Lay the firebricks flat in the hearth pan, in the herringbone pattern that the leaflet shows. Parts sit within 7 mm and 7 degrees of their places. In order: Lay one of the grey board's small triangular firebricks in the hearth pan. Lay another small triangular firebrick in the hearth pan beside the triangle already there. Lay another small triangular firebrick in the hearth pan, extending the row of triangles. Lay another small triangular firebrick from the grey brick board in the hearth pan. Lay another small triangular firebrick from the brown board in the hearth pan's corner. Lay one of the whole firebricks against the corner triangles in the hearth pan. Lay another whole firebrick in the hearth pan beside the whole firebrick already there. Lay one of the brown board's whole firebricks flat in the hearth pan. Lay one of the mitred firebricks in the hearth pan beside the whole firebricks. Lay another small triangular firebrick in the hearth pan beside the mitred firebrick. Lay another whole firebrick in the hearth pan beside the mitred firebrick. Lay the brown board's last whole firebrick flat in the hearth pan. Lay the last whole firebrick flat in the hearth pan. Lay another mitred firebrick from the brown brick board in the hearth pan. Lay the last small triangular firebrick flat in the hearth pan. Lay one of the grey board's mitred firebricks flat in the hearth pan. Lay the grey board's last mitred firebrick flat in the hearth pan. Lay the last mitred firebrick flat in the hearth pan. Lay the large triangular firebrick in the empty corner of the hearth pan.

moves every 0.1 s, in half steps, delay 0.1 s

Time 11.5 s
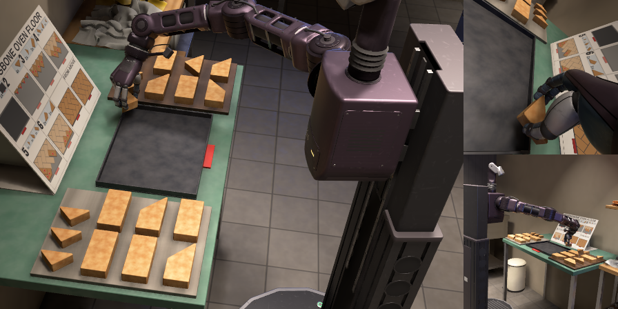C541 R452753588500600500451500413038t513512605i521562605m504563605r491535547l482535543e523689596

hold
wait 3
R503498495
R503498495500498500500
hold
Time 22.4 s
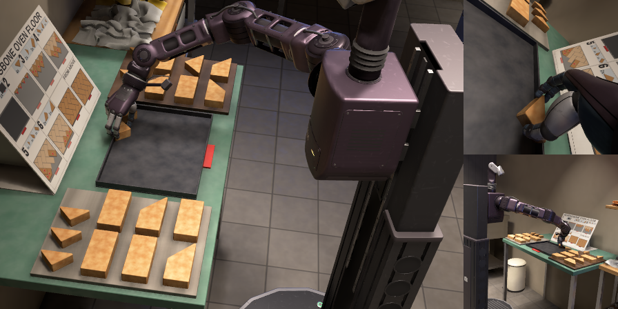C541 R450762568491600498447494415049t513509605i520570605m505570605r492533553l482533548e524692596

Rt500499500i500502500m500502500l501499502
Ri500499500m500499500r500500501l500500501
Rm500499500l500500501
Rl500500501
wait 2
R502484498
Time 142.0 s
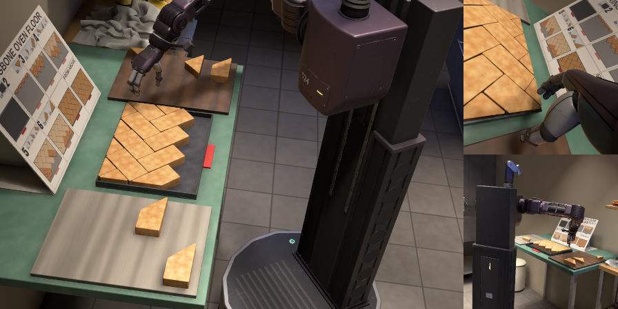C541 R462751606500600500420500440060t513503604i520575605m505575606r492533555l482533550e529678658

R478498610500564500500
R478498610502564500500
R476500611502564500500
R476500609500564502500
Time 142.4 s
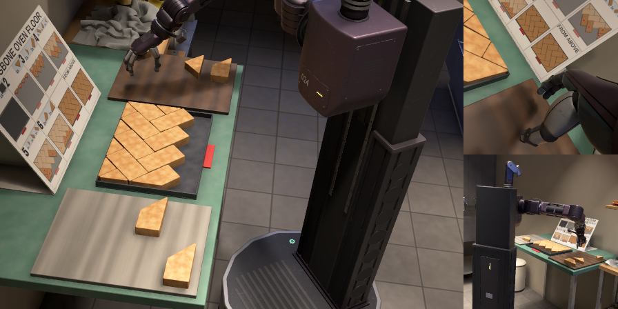C541 R457751630500600500401500483060t513503604i520575605m505575606r492533555l482533550e534677660

R476500611500564502500
R478498610502564500500
R477498606502562500500
R478498600502560500500
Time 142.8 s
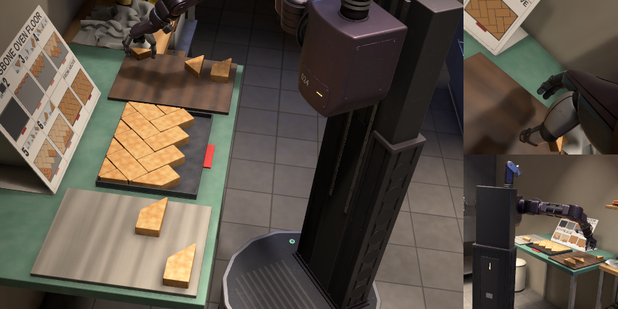C541 R453751649500600500402500519060t513503604i520575605m505575606r492533555l482533550e534677660

R482498582500550500500
R486498559500536500500
R493498531502520500500
R498500512
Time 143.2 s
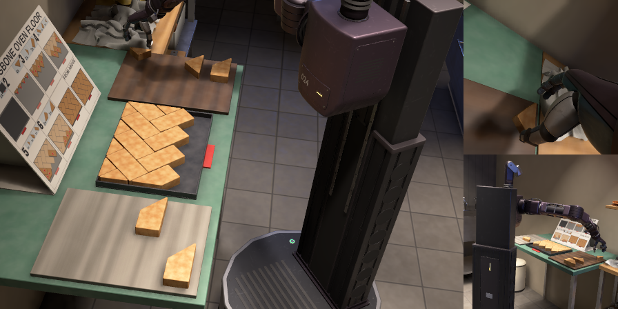C541 R449750663500600499412500547060t513503604i520575605m505575606r492533555l482533550e531678659

hold
hold
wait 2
R499498496
R499500494
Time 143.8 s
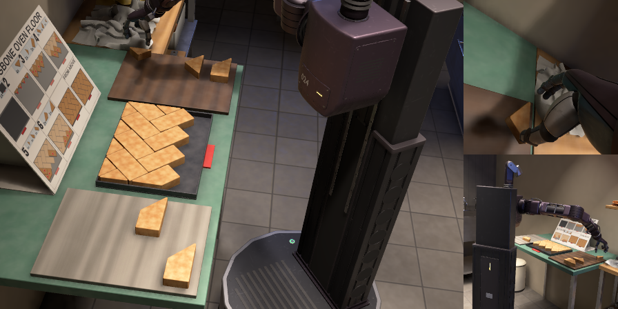C541 R449751664500600500413500549060t513503604i520575605m505575606r492533555l482533550e531678658

hold
R499500496
hold
hold
R502526498
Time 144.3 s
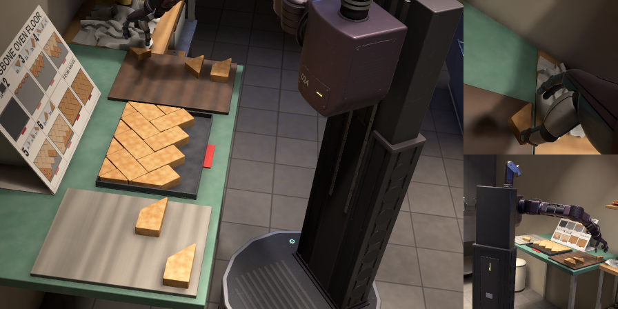C541 R449751664500600500413500549060t513503604i520575605m505575606r492533555l482533550e531678658

R502550498498502500500
R502558498
R500542498t500506500i500494500m500494500
R502520498t500512500i500488500m500488500
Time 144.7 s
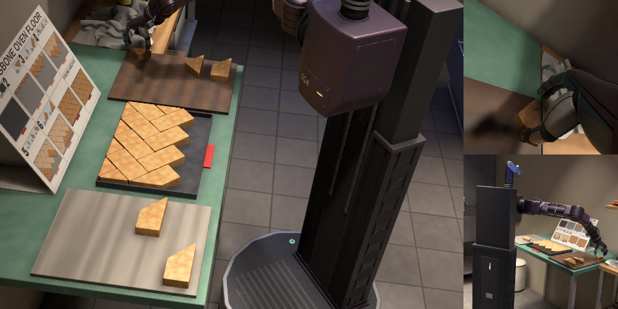C541 R449759664500600499413500549059t513503604i520575605m505575606r492533555l482533550e526679657

Rt500512500i500488500m500488500
Rt500511500i500490500
Rt500498500i500495500m500494500
R500500498t500500499i500499500m500498499
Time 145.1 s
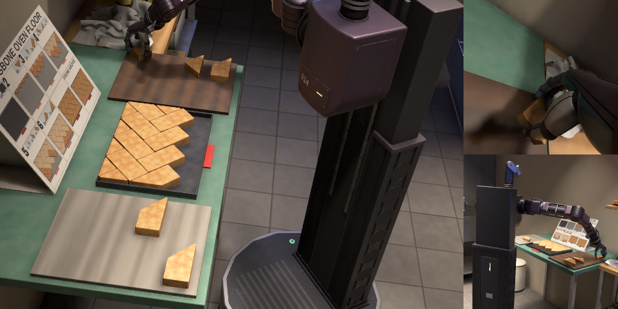C541 R449760664500600499413500549042t513510605i520564606m505566606r492533555l482533550e526679656

Rt500505499i499497499m500496498
Rt500512499i499496499m500495498r500500498l500500498
R502496498t501514499i499494499m500494498
R502484498i499495499r500500497l501500498
R500466498t501514499i499494499m500493499l501500498
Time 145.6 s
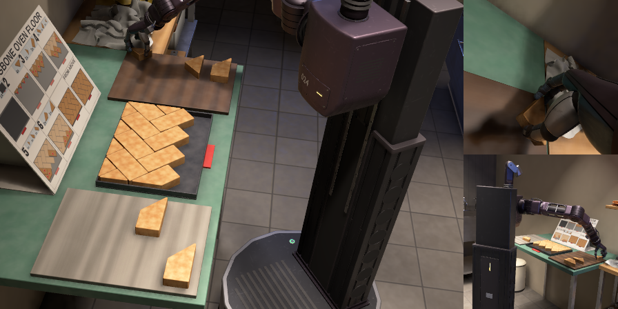C541 R449760664500600499413500549040t513511604i520563605m505564605r492533553l482533548e526679657

R501448494500498502500r500500498
R504440489500494500500r500500498l500500498
R510454472500484500500
R515476451500470500500m501493498r500500498l500500498
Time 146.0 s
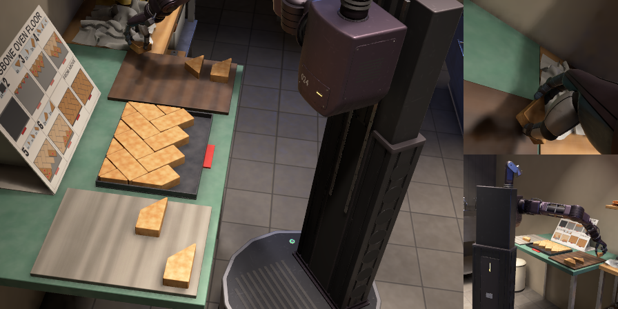C541 R449751663499600499412500547039t513511605i521563605m504564606r492533551l483533546e532677659

R521494424502454500500
R527498407502444500500e524496509
R529498397500438500500r499501498l500501499e519498505
R531498392498434500500e514498502
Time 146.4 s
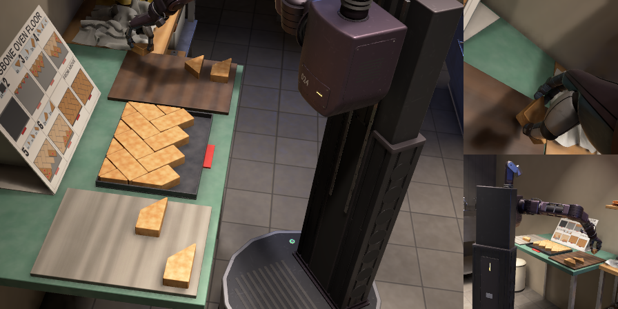C541 R453750649500600500402499520039t513511605i521562605m505563605r492533549l482533544e536676660

R531500392498434500500
R531500392500434500500
R531500392500434500500
R532500390500434500500
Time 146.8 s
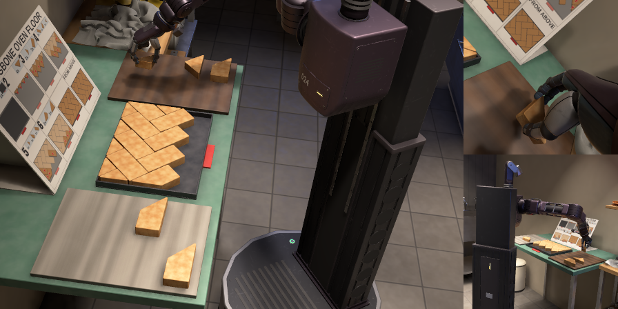C541 R459750630499600500402499478039t513511605i521562605m505563605r491534548l482534544e536675660

R532500390500434498500
R530500390500434498500
R530500390500432498500
R530500390498434500500
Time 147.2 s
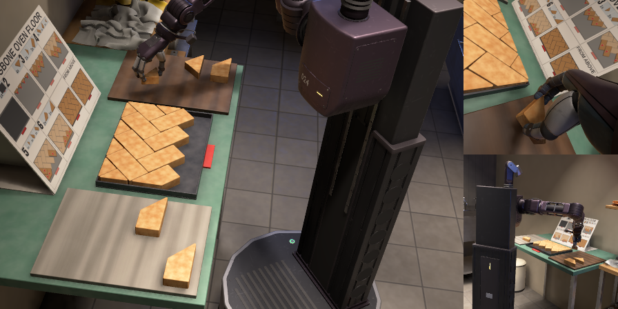C541 R465750610500600500420500439039t513511605i521562605m505563605r491534548l482534544e530675658

R533500392498434500500r500501499l500501499
R533500392500434500500
R531498392500434500500
R531498392500434500500
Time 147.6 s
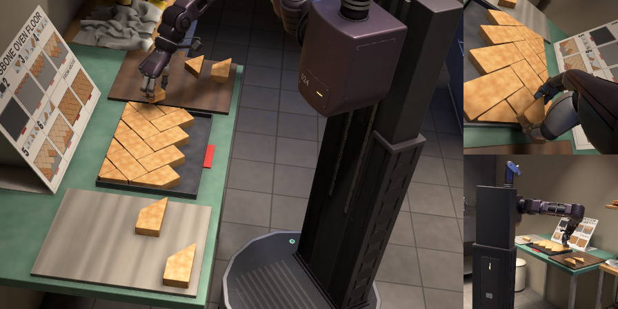C541 R471750591500600500453500412039t513511605i521562605m505563605r491535547l482535543e521678654

R533498392500434500500
R533500392500434500500
R531500394500436500500e425522442
R531498392500434500500e421520431
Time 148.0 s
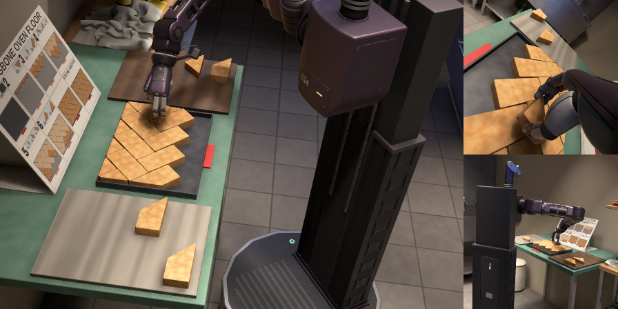C541 R477750571500600500494500400039t513511605i521562605m505563605r491535547l482535543e508683645

R531498394500434500500e422518421
R533498394500434500500e424518412
R533498392500436500500
R533498392500436500500
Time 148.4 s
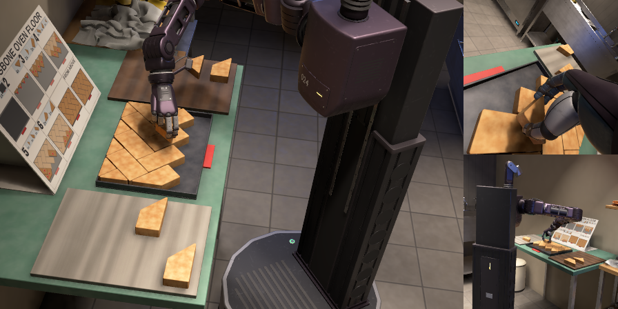C541 R483750552500600500536500407039t513511605i521562605m505563605r491535547l482535543e493686628

R531498394500436500500
R531500396500436500500
R531504398500438502500
R529510409500444502500
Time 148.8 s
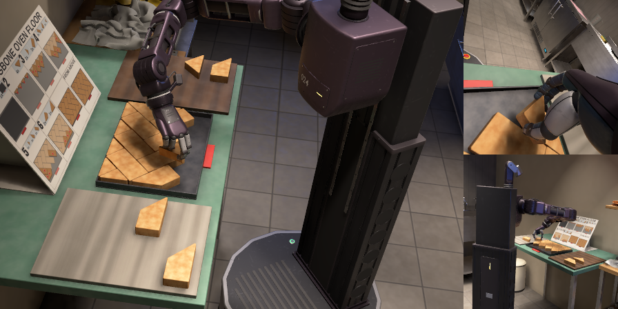C541 R489750532500600500570500429039t513511605i521562605m505563605r491535547l482535543e484690606

R522514432500458502500e482510404
R516514455500472500500e493510438
R509510478e498506470
Re501506490
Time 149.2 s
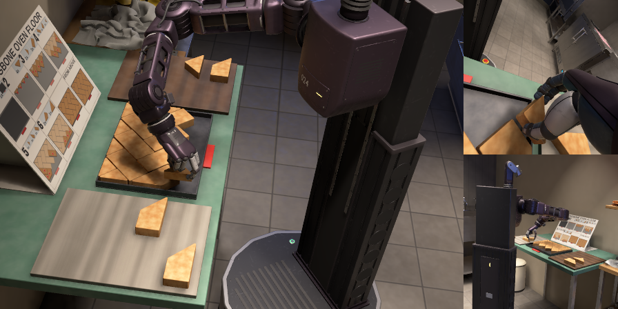C541 R493753520500600500586500450039t513511605i521562605m505563605r491535547l482535543e482693592

hold
hold
hold
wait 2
R502498502
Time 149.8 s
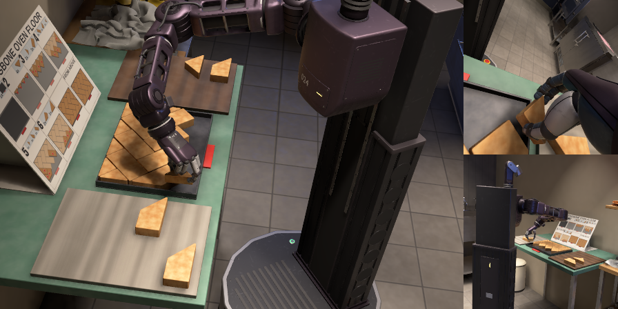C541 R493753520500600500587500450039t513511605i521562605m505563605r491535547l482535543e482693592

hold
hold
hold
R506510501499502504500
R510518501497506505500
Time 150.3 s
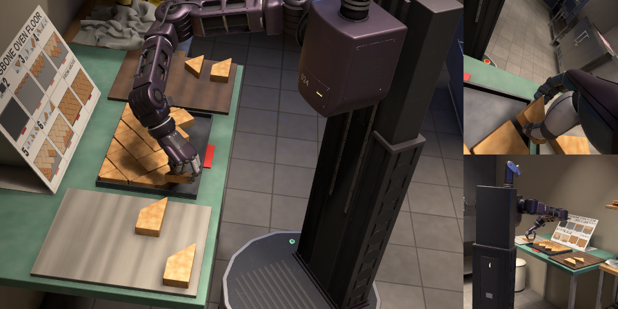C541 R493753520500600500586500450039t513511605i521562605m505563605r491535547l482535543e482693592

R510524501497506505500
R506522499
R504520499
R502518498
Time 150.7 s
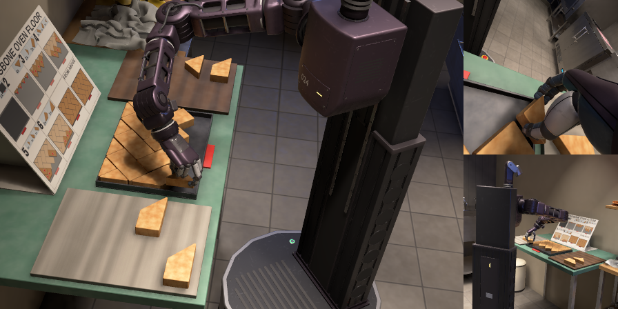C541 R494757520498600498585501447039t513511605i521562605m505563605r491535547l482535543e483695593

R499514496503500506500
R497510494508500511500
R499506496511500519500
R503506495513500518500r500501500
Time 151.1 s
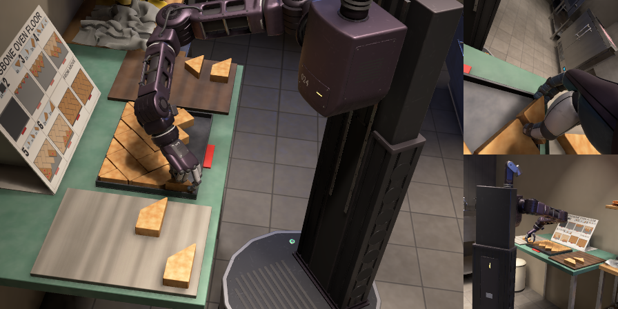C541 R493760520493600501585506447039t513511605i521562605m505563605r491535547l482535543e482695591

R506504497508500515500t500508499i499498500m500497499r500500501l500500501
Rt500501500i499504500m501504500r500499503l501499505
Rt500496500i499509500m501508500r500499507l500499504
Rt500495500i499508500m501507500r500499505l500499505
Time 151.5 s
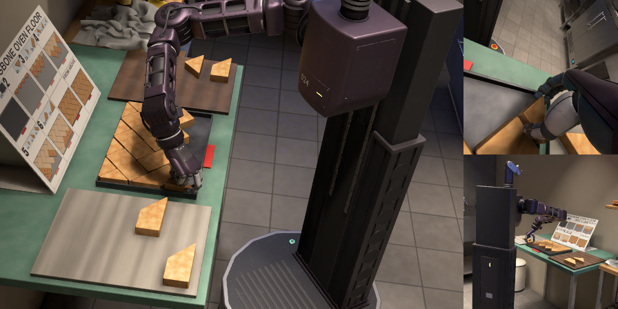C541 R494761520485599506584515448042t513511605i521565605m505566606r492534549l482534546e482694589

Rt500495500i499507500m501506500
Rm500505500r500500502l501499502
Rt500499500i499504500
Ri500504500r500500502l500500501
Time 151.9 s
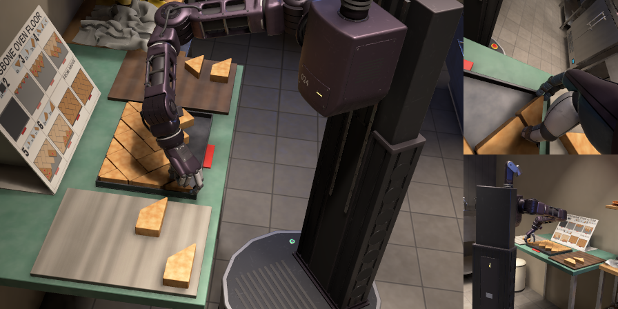C541 R493761520485599505584515448053t513506605i520571606m505573605r492534554l482533549e482694590

Rm500501500
Ri500505500
Ri500505499
hold
Rm500499500
R502492500
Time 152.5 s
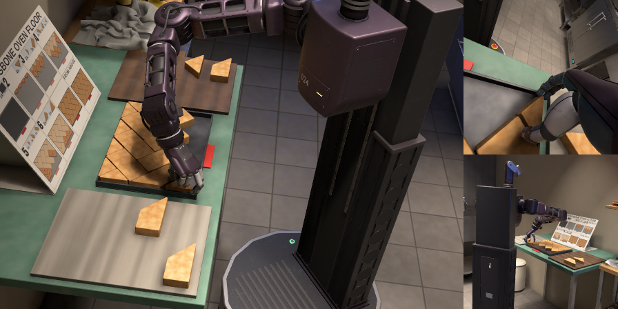C541 R494761520485599505584515448055t513506605i519574605m505574605r492534556l482533550e482694589

R502478500500500498500e496484503
R497458494499500494500i500498501m500499500e494476503
R494446487496496488500i500497501
R488450471495490482500t500488500i500509501m500512500
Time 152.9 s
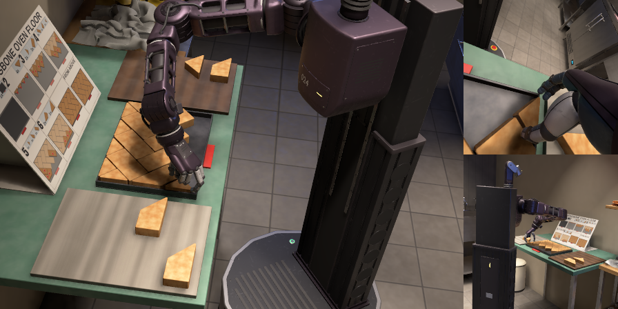C541 R493756519488599505584513448055t513506605i519575605m505573605r492534556l482533550e481690590

R481470456493484481500t500484499i500512500m500516500
R480488448495482482500
R485498456496486488500i500505499
R492498473
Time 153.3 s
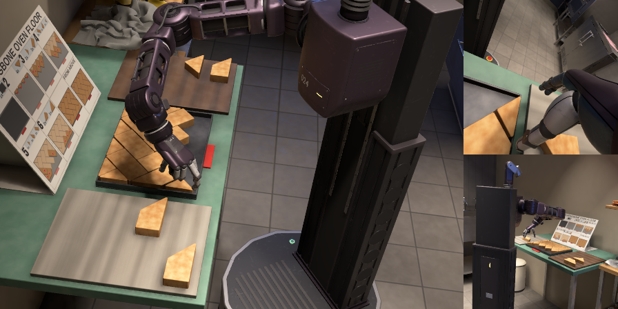C541 R490751512499600501590501456081t513491604i520586605m505588605r492534556l482533550e482692580

R498500488500496498500
hold
hold
hold
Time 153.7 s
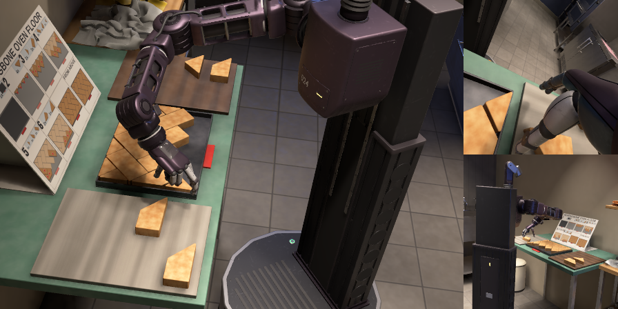C541 R489751509501600501591499459081t513490604i520587605m505588605r492534556l482533550e482693578

hold
B501505495
B503514486
B505525475
R505498493500500502500 B507535465
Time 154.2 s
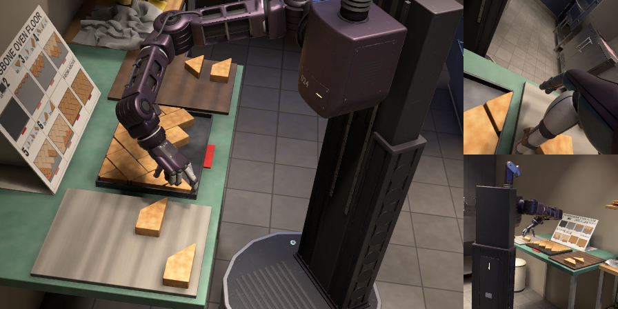C541 R489751509501600500590499456081t513490604i520587605m505588605r492534556l482533550e484693577

B509544455
R502500500 B511552447
B513558440
B515564434
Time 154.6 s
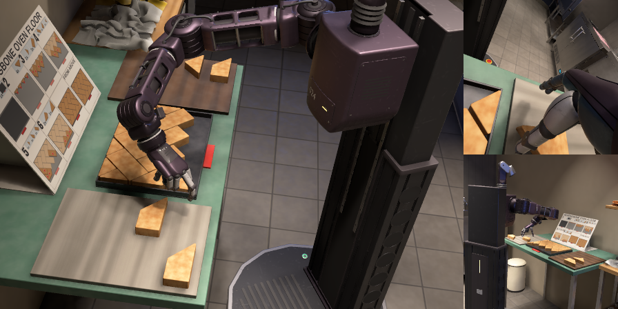C541 R488751504500600500583500445081t513490604i520587605m505588605r492534556l482533550e493693572

B516567431
B517570429
B517570428
B517570427
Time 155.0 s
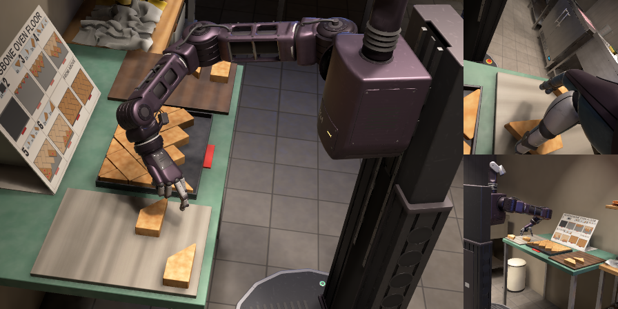C541 R486751498500600500571500430081t513490604i520587605m505588605r492534556l482533550e504693564

B517568430
B515564435
B514559440
B512552446
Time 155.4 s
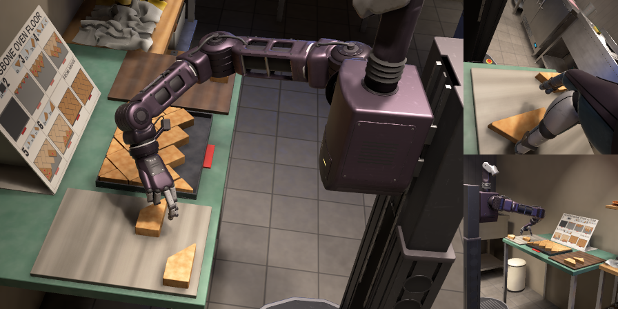C541 R482751492500600500556500417081t513490604i520587605m505588605r492534556l482533550e512693554

B510544455
B507535464
B505525474
B502514485
